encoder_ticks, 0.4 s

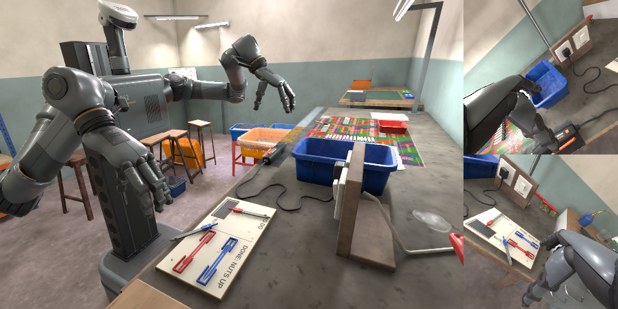R joints 16 50 10 127 48 -101 26, 521 -349 142, 0 0 -100, 100 0 0, 96, tips 17 -13 122, 29 106 123, 6 107 125, -18 107 121. L joints 58 59 -31 119 58 -98 57, 584 168 215, 0 0 -100, -100 0 0, 96, tips 17 13 122, 29 -106 123, 6 -107 125, -18 -107 121. Torso joints 500. Base. Camera 880 -594 370, -49 79 -37, 86 51 -5
2228,2612,2158,3498,2598,903,2345,96,17,-13,122,29,106,123,6,107,125,-18,107,121,2704,2715,1690,3405,2704,931,2698,96,17,13,122,29,-106,123,6,-107,125,-18,-107,121,500,0,0,2048

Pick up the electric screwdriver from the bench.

2222,2612,2166,3500,2600,904,2341,96,17,-13,122,29,106,124,6,107,125,-18,107,121,2705,2714,1689,3408,2703,928,2701,96,17,13,122,29,-106,123,6,-107,125,-18,-107,121,500,12,0,2105
